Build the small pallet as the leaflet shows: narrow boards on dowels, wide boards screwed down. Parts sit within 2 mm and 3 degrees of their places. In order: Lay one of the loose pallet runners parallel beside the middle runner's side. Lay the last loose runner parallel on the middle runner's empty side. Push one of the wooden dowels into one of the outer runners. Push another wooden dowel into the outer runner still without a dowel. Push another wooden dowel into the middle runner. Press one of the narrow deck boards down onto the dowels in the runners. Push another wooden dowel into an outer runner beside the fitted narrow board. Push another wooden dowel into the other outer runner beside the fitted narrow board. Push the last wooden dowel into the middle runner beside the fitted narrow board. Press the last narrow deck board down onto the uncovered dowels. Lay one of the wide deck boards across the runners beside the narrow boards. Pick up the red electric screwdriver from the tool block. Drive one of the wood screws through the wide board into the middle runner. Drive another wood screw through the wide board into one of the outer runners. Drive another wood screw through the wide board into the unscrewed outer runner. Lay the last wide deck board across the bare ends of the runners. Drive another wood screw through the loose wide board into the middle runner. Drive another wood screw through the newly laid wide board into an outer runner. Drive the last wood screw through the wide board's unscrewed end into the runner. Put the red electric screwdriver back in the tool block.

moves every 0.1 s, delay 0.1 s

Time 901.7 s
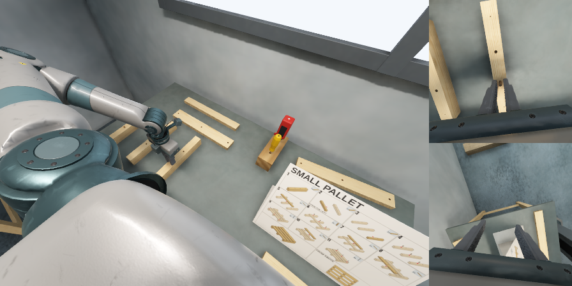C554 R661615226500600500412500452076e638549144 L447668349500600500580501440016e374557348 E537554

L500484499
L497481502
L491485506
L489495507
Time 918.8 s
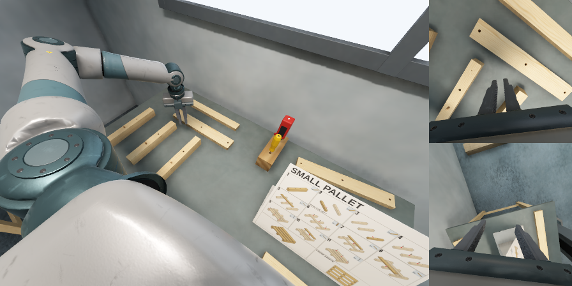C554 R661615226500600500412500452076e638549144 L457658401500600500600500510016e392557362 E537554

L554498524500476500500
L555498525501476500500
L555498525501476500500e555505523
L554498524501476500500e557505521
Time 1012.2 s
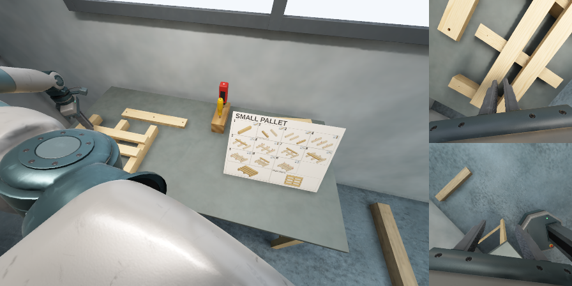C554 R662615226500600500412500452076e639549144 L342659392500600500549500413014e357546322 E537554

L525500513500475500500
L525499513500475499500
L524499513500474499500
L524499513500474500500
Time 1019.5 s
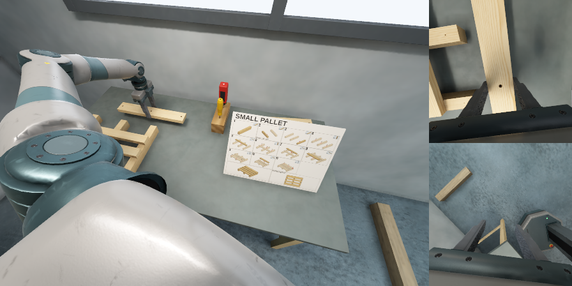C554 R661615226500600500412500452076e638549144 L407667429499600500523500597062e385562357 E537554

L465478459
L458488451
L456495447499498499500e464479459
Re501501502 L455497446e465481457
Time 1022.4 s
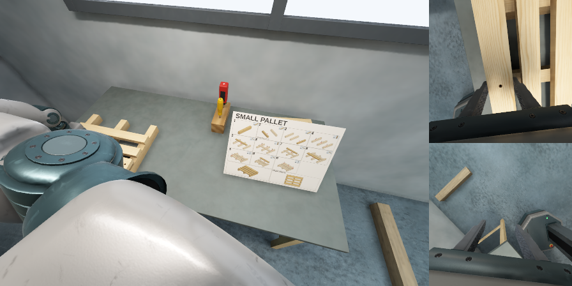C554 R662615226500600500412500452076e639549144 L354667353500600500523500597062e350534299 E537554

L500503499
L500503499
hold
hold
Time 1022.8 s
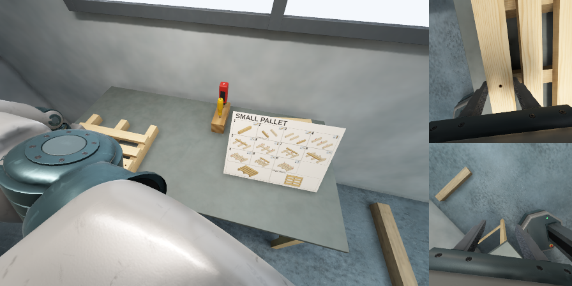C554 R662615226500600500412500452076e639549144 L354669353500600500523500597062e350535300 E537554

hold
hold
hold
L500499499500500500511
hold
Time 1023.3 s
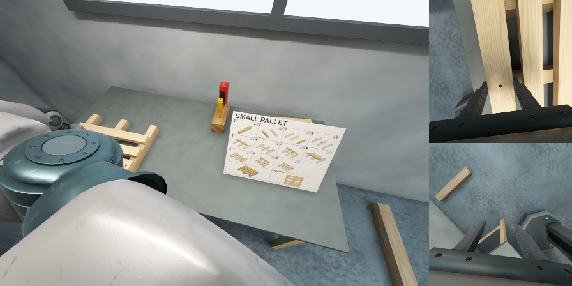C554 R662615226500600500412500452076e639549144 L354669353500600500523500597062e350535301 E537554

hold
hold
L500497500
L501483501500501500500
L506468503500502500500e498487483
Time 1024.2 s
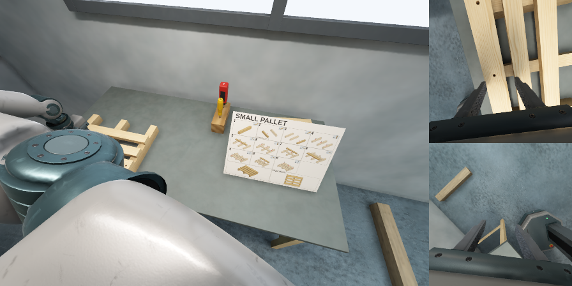C554 R662615227500600500412500452076e639549145 L361658357500600500530500595073e350531297 E537554

L560478531500517500500e506503525
L561479531500518500500e506507526
L561479530500518499500e507512529
L561479530500518499500e508513531
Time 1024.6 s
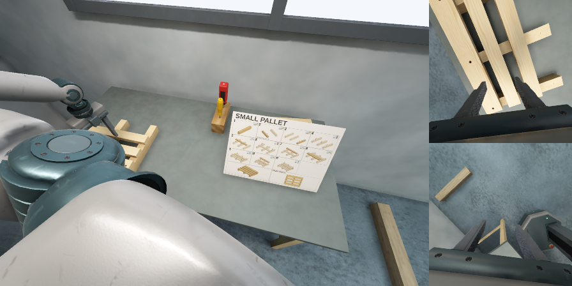C554 R662615226500600500412500452076e639549144 L377651365500600500545500589073e351531304 E537554

L561479530500518500500
L561480531501518500500
L562480530501518500500
L561479530500518499500
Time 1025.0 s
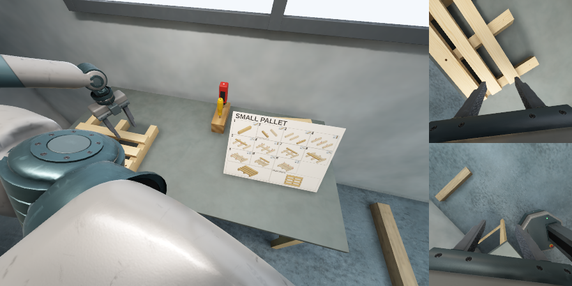C554 R662615226500600500412500452076e639549145 L397645375500600500562500578073e355535316 E537554

L561479530500518499500
L561479530500518499500
L561479531500518500500
L561479531501518500500
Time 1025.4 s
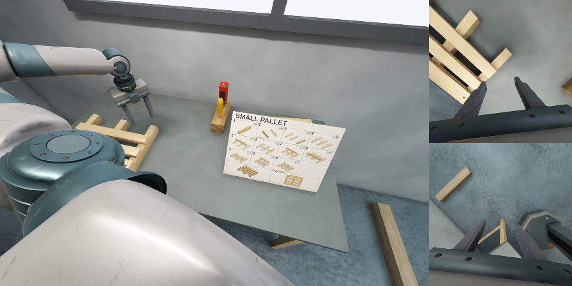C554 R662615226500600500412500452076e639549144 L420637387500600500579500562073e361542329 E537554

L561479530501517500500
L561479530501517500500
L561478530500518500500
L562479530500518500500
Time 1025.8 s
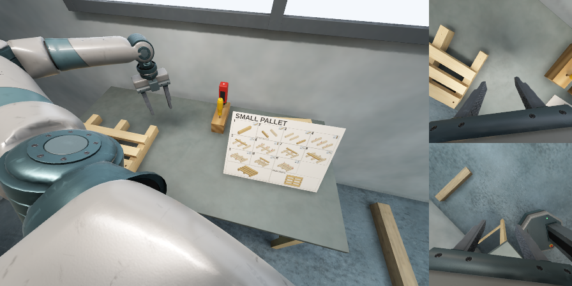C554 R662615226500600500412500452076e639549144 L439631397500600500589500545073e371550344 E537554

L562479530500518500500e550518545
L561479530500518500500
L561479531501518500500
L561480531501518500500
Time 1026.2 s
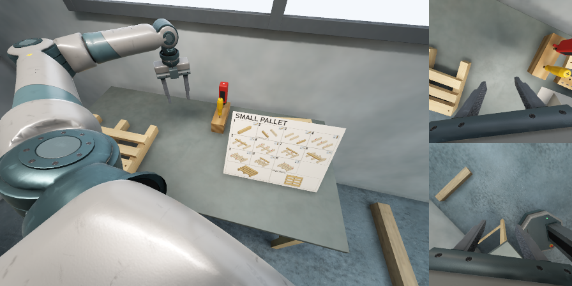C554 R661615226500600500412500452076e638549144 L459624407500600499596500526073e386556358 E537554

L562482532501518500500
L562484533501518500500
L561488534501518500500e567501530
L561491535501518499500
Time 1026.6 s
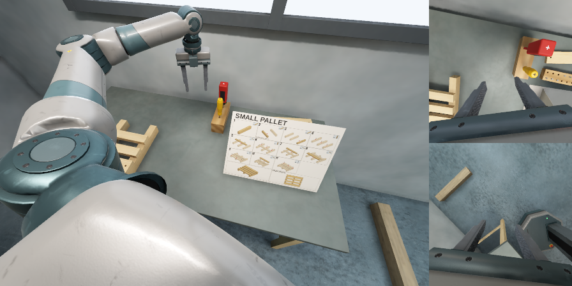C554 R661615226500600500412500452076e638549144 L477619416500600500600500509073e406559370 E537554

L560494536501518499500
L559497537501517500500
L554498534501516500500
L546499530501514500500
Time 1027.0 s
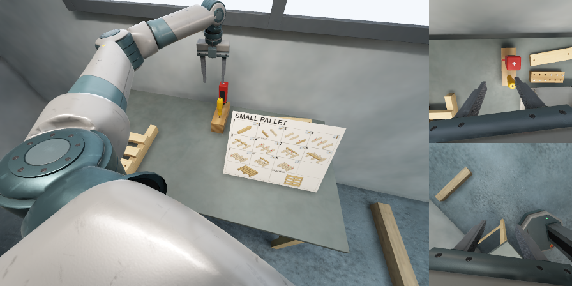C554 R661615226500600500412500452076e638549144 L496617428500600499599500489073e428559378 E537554

L530499520
L515500510
hold
hold
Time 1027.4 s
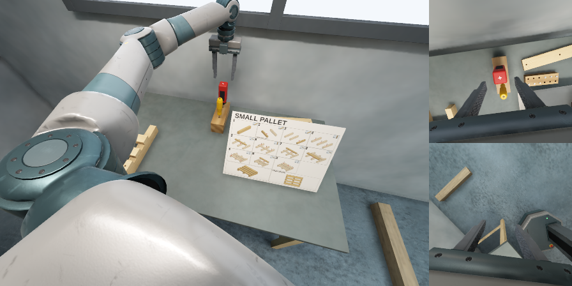C554 R661615226500600500412500452076e637549143 L508617436500600499597500476073e444558380 E537554

hold
hold
hold
hold
L499499500
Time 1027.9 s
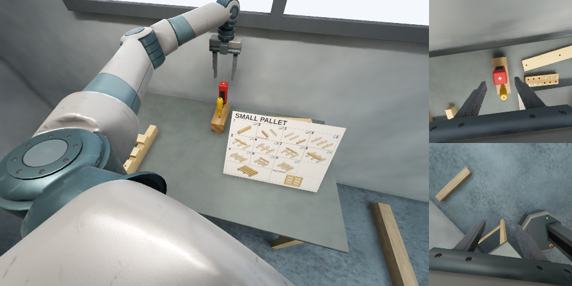C554 R661615226500600500412500452076e638549143 L509617436500600500597500476073e444558381 E537554

hold
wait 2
L499500500500501500489
hold
hold
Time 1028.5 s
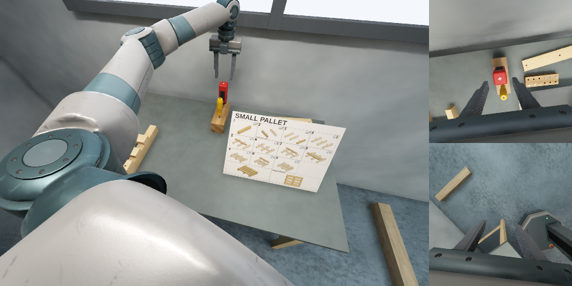C554 R661615226500600500412500452076e638549143 L509617436500600500597500476061e444558381 E537554

hold
L499507500
L498520501
L498534501
L498542501e503516498
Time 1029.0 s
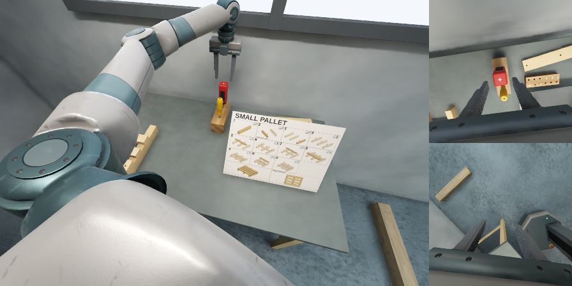C554 R661615226500600500412500452076e638549143 L509619437500600500597500476062e445559381 E537554

L499544500e505519498
L499544499e504519497
L499544499e506521497
L499543499e507520497
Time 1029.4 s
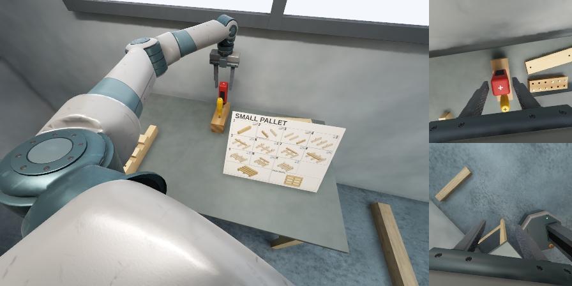C554 R661615226500600500412500452076e638549143 L509631437500600500597500476062e445566380 E537554

L499535500
L498522499
hold
L499502499
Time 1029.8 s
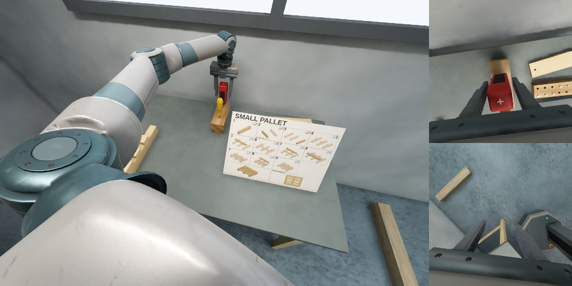C554 R661615226500600500412500452076e638549143 L509646437500600500597500476062e446571379 E537554

hold
hold
L499499500500500500460
L499499500500500500460
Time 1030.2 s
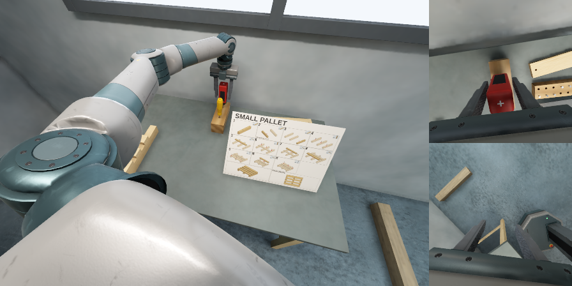C554 R661615226500600500412500452076e638549143 L509646437500600500597500476062e446572379 E537554

L499499499500500500460
L499499499500500500490
L498497499500500500490
L498484499500500500490
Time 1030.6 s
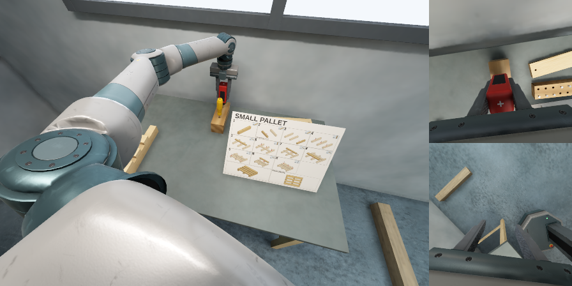C554 R661615226500600500412500452076e638549143 L509646437500600500597500476042e446572379 E537554

L498469499
L499455500
L499449499
L500448499
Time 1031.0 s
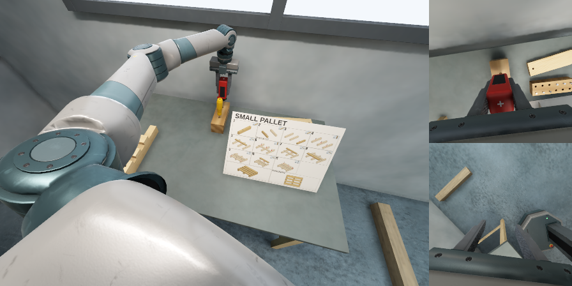C554 R661615226500600500412500452076e638549143 L509637437500600500597500476042e445569379 E537554

L503448498
L514447494e514474504
L526447488
L537453478
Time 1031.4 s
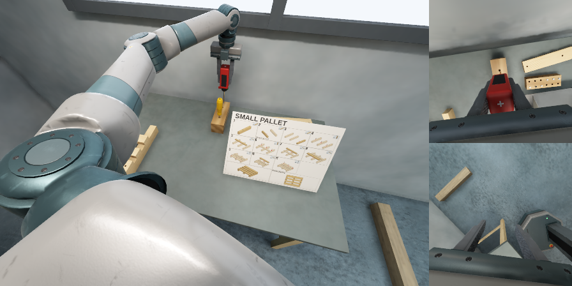C554 R661615226500600500412500452076e638549143 L511621436500600500597500476042e446562380 E537554

L541465467
L539486457
L533507449
L527522445e503516499
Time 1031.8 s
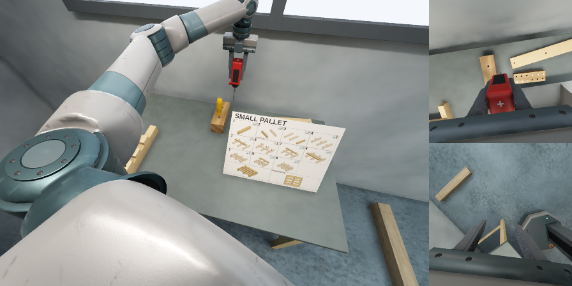C554 R661615226500600500412500452076e637549143 L522611428500600500597500476042e451557381 E537554

L524530444
L521533446
L519535450
L514535462
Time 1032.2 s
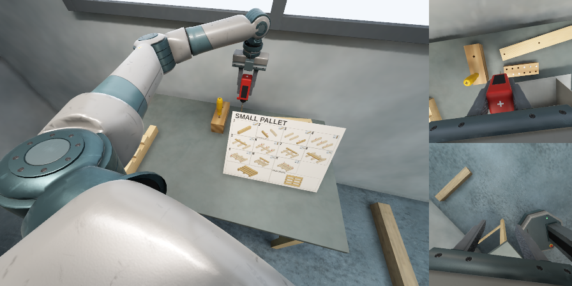C554 R661615226500600500412500452076e638549143 L531620410500600501597500476042e452562380 E537554

L510533474
L504523485
L501512493
hold
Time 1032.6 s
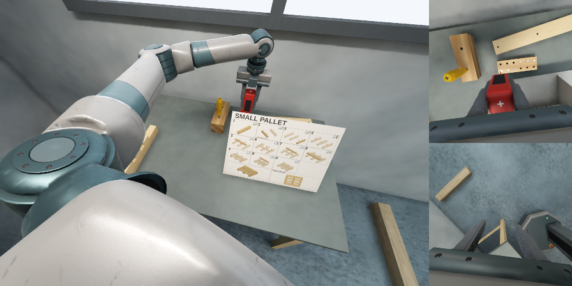C554 R661615226500600500412500452076e637549143 L535631400500600500597500476042e453569379 E537554

hold
L499498499
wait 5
L499504499
L499510498
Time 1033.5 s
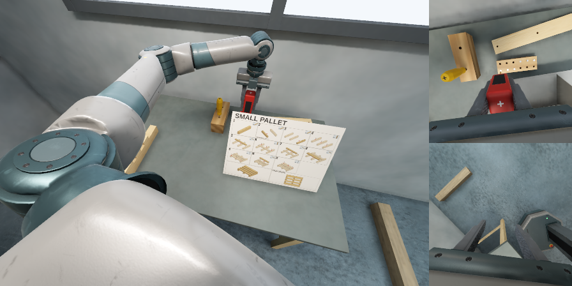C554 R661615226500600500412500452076e638549143 L536632400500600500597500476042e453569379 E537554

L499513498
L499511499
L499509499
L499507499
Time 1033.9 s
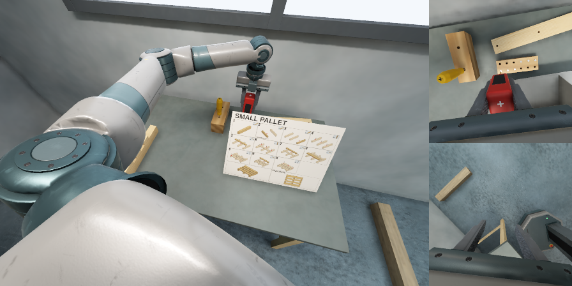C554 R661615226500600500412500452076e638549143 L536635399500600500597500476042e453571379 E537554

L499505499
hold
hold
hold
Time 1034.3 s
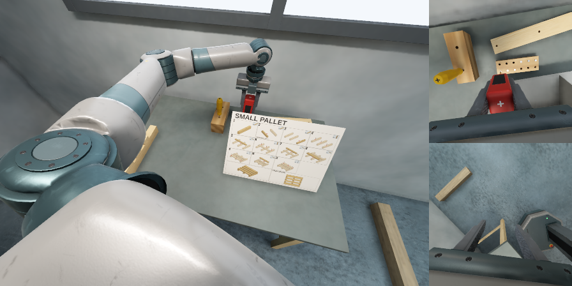C554 R661615226500600500412500452076e638549144 L536637400500600500597500476042e453572379 E537554

hold
hold
hold
L498487500
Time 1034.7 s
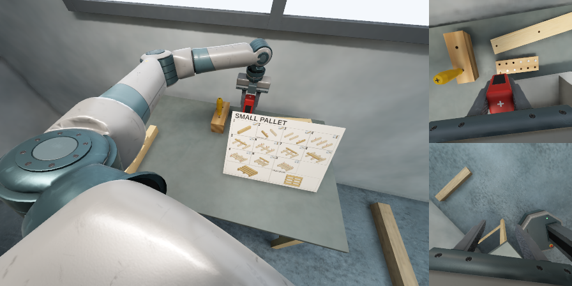C554 R661615226500600500412500452076e638549144 L536637400500600500597500476042e453572379 E537554

L498472500e502484503
L499456500
L497449498
L490450496
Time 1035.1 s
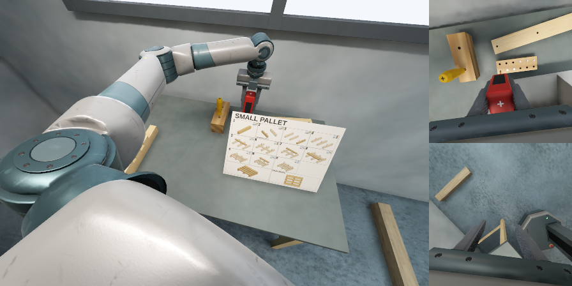C554 R661615226500600500412500452076e638549143 L536631399500600500597500476042e453569379 E537554

L480456494
L463469491
L447482487
L435492484
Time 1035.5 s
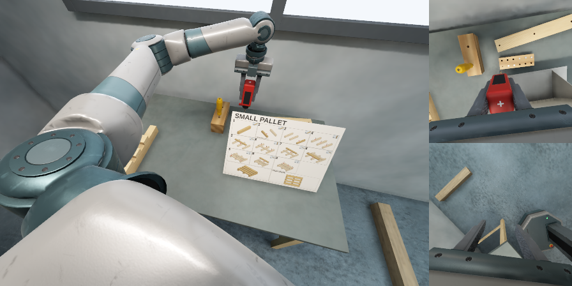C554 R661615226500600500412500452076e637549143 L531617398500600500597500476042e448563380 E537554

L429497482e433496490
L428498481
L428498481
L428499480
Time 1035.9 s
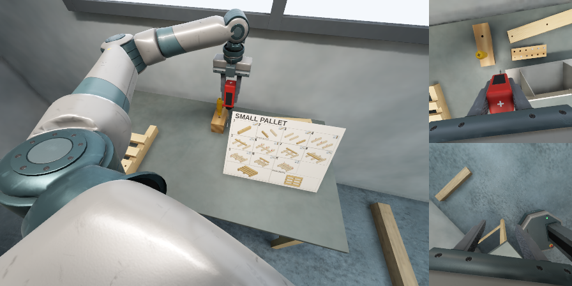C554 R661615226500600500412500452076e638549143 L510615393501600501597500476042e427562378 E537554

L428499481
L428499481
L428499481
L428498481
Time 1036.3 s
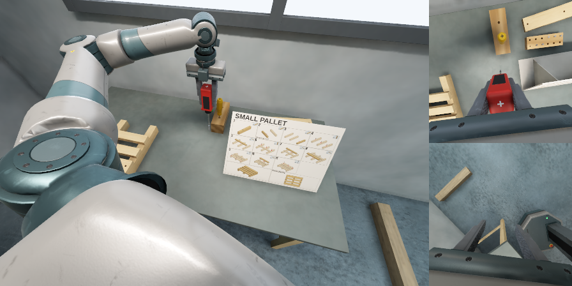C554 R661615226500600500412500452076e638549143 L487616387500600500597500476042e404559370 E537554

L428498481
L428498481
L429499481
L429499481
